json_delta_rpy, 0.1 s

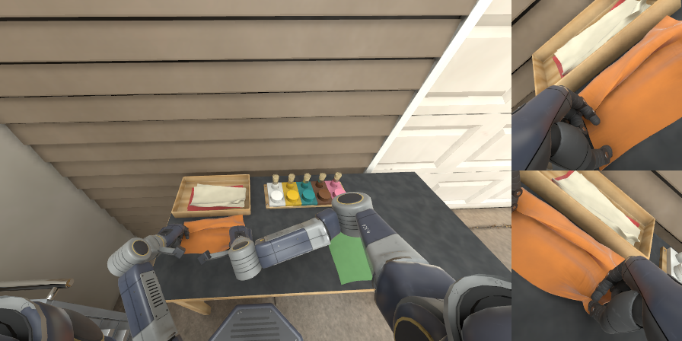R 355 63 22, -2 9 -100, 99 10 -1, 0, tips 16 48 121, 16 62 124, 7 45 63, -10 43 56, -22 42 51. L 375 257 15, -1 -9 -100, -99 10 0, 18, tips 15 -26 124, 15 -73 125, 6 -44 74, -10 -41 66, -22 -39 60. Base. Camera 112 -3 672, 70 -3 -72, -4 -100 0

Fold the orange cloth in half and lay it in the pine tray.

{"left": {"position": {"x": -0.2, "y": 0.1, "z": -1.0}, "rotation": {"roll": 0.0, "pitch": -0.4, "yaw": 0.0}, "grip": 0.02, "thumb": {"thumb_x": 0.4, "thumb_y": -1.7, "thumb_z": 0.1}, "index": {"index_x": -1.4, "index_y": -0.9, "index_z": -0.1}}}
